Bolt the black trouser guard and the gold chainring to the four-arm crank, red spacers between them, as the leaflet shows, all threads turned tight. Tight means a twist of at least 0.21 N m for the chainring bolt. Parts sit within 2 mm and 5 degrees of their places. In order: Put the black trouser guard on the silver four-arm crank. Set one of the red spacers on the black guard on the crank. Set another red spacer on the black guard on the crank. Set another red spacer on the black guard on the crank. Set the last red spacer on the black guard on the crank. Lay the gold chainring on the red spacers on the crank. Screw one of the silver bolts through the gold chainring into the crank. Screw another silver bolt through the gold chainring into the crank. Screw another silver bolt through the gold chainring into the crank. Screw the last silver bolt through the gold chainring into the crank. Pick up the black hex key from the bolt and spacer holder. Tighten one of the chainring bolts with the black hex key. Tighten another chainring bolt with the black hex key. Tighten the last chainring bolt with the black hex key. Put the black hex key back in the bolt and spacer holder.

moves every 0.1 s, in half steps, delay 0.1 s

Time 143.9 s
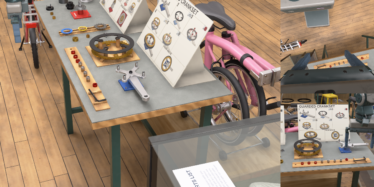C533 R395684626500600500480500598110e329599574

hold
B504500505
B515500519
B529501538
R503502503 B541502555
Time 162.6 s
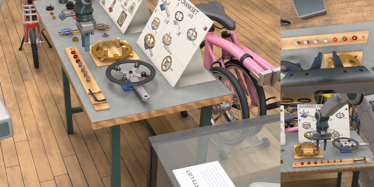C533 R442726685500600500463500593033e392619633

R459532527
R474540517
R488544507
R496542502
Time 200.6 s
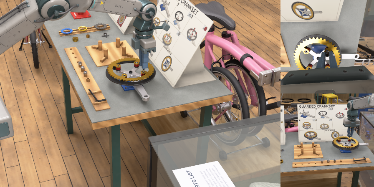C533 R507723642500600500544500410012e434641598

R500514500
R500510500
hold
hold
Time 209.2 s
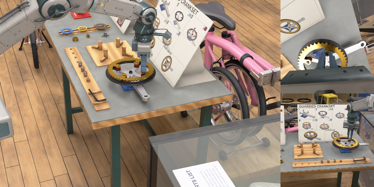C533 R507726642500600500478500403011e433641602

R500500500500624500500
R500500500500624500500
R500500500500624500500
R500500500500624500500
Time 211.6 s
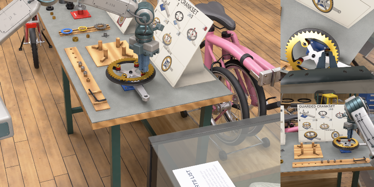C533 R507727642500600500563500422011e422647637

hold
hold
hold
R500500500500500500511
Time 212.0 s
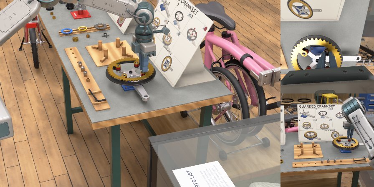C533 R507727642500600500544500410011e422648638

hold
hold
hold
R500500500500474500500
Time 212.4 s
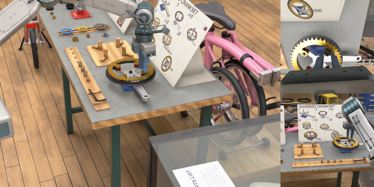C533 R507727642500600500544500410022e422648638

R500500500500426500500
R501500497500390500500
R501498497500376500500
R499500498498376501500
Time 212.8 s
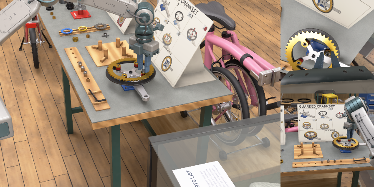C533 R507727642500600500590500457022e423645634

R500500500500376500500
R500500500500376500500
R500498500500376500500
R500498500500376500500
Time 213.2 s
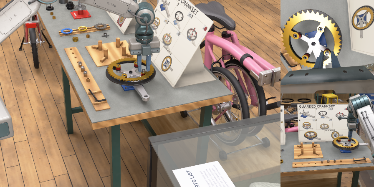C533 R507727642500600500590500544022e424642628

R500500500500374500500
R499500498498374501500
R500500500498376501500
R501500502500376500500e509496479
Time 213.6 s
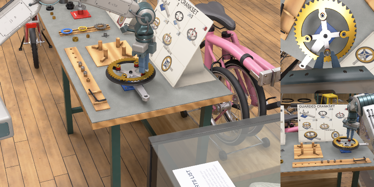C533 R507727642500600500532500595022e426640623

R500500500500376500500
R497500499500376500500
R498500501498376501500
R500500500498376501500
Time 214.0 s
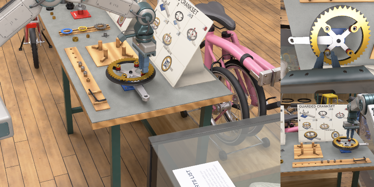C533 R507727642500600500437500577022e428639617

R500500500500376500500
R499500498501376502500
R500500500500376500500
R501500502500376500500
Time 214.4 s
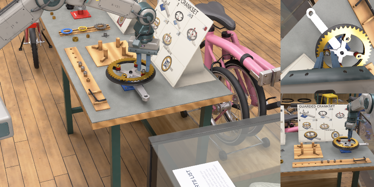C533 R507727642500600500400500499022e430639611

R500500500500376500500
R499500498500376500500
R500500500500376500500
R500500500500376500500
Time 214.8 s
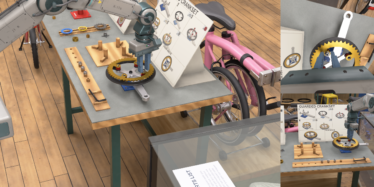C533 R507727642500600500438500421022e432640605

R500500500500376500500
R500500500500376500500
R500500500500376500500
R500500500500402500500
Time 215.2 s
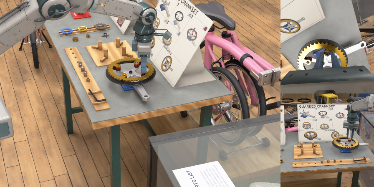C533 R507726642500600500523500403022e435642599

R500500500500450500500
R500500500500486500500
hold
R500500500
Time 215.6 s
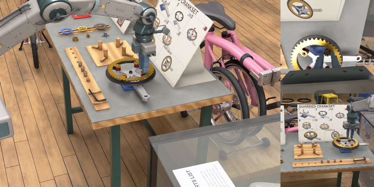C533 R507727642500600500544500410022e435643598

R500500500500500500478
hold
hold
hold
R500500500500528500500
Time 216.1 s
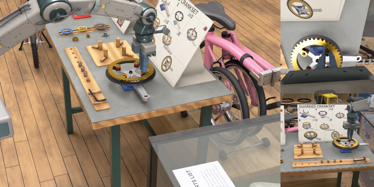C533 R507727642500600500544500410011e436643598

R500500500500576500500
R500500500500610500500
R500500500500622500500
R500500500500624500500
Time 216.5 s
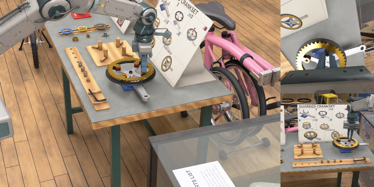C533 R507727642500600500489500401011e434641602

R500498500500624500500
R500498500500624500500
R500498500500624500500
R500498500498624501500
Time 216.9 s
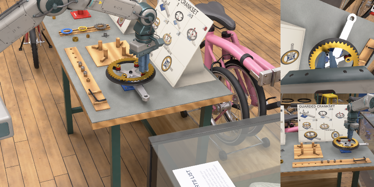C533 R507727642500600501416500446011e431640607

R500498500498624501500
R500498500500624500500
R500498500499624498500
R500498500500626500500e486500536
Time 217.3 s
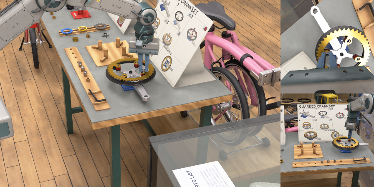C533 R507727642500600500405500532011e429639613

R500498500500626500500
R500498500500624500500
R500498500500624500500
R500498500500624500500
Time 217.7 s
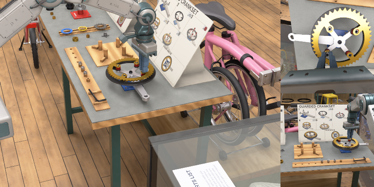C533 R507727642500600500456499590011e427640618

R500498500500624500500
R502498499500624500500
R502498499500624500500
R502498499499624498500
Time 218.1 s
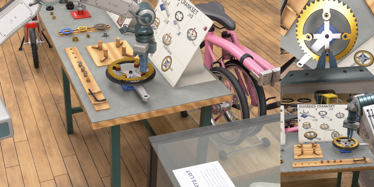C533 R507727642499600501553500585011e425641625

R500498500499624498500
R500498500499624498500
R500498500500624500500
R500498500500624500500
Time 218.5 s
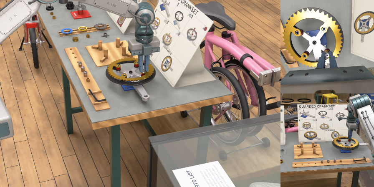C533 R507727642500600500599500512011e424643631

R500498500500624500500
R500498500499624498500
R500498500499626498500
R500498500499598498500
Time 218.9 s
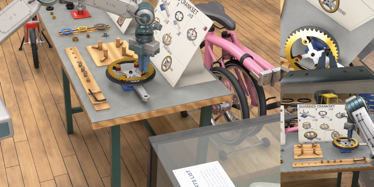C533 R507727642500600500571500430011e422647636

R500498500500550500500
Re497504508
hold
hold
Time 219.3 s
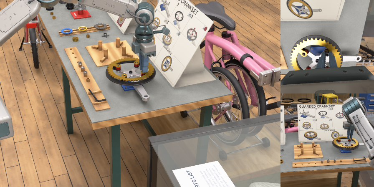C533 R507727642500600500544500410011e422648638

hold
R500498500500500500511
hold
hold
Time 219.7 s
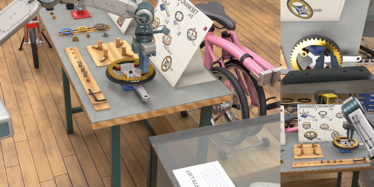C533 R507727642500600500544500410022e422648638

hold
R499500498500474500500
R499500498500426500500
R501500497500390500500
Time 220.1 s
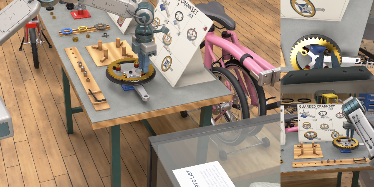C533 R507727642500600500564500423022e422647637

R500500500500376500500
R500500500500376500500
R500500500500376500500
R500500500500376500500
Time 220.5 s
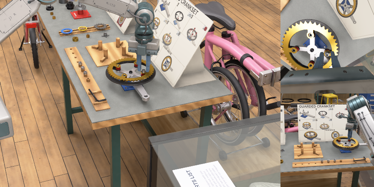C533 R507727642500600500600500501022e424643631

R500500500500376500500
R500498500498376501500
R500498500498376501500
R500500500500376500500
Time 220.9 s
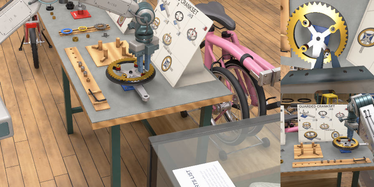C533 R507727642500600500562500579022e425641625

R500500500500374500500e507494475
R500500500500374500500
R498500501498376501500
R499500498498376501500
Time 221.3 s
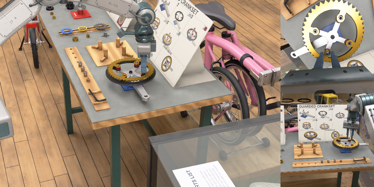C533 R507727642500600500477500597022e427640620

R499500498501376502500
R500500500501376502500
R500500500500376500500
R501500502500376500500
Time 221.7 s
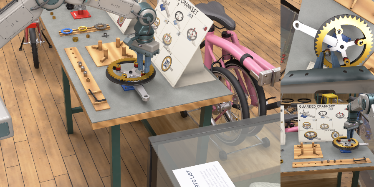C533 R507727642500600500409500542022e429639613

R500500500500376500500
R500500500500376500500
R500500500500376500500
R500500500500376500500
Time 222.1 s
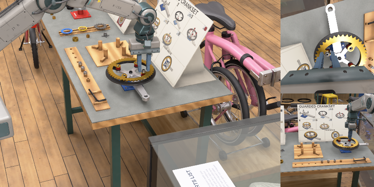C533 R507727642500600500410500456022e432640607

R500500500500376500500
R498500501500376500500
R498500501500376500500
R500500500500376500500
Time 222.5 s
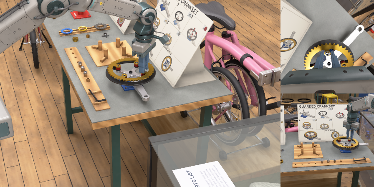C533 R507727643500600500479500402022e434641602

R500500500500376500500
R500500500500402500500
R500500500500450500500
hold
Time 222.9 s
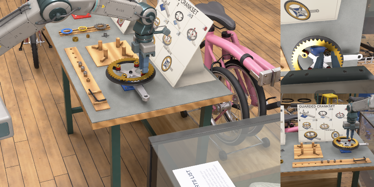C533 R507727642500600500543500410022e436643598

hold
hold
R500500500500500500478
hold
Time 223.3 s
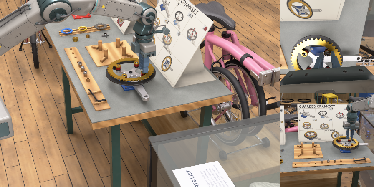C533 R507727642500600500544499410011e436643598

hold
hold
R500500500502526499500
R500500500502570499500
R500500500500602500500
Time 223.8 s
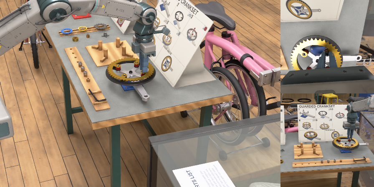C533 R507727642500600500532500405011e435642599

R500500500501614502500
R500500500500616500500
R500500500500616500500
R500500500500616500500
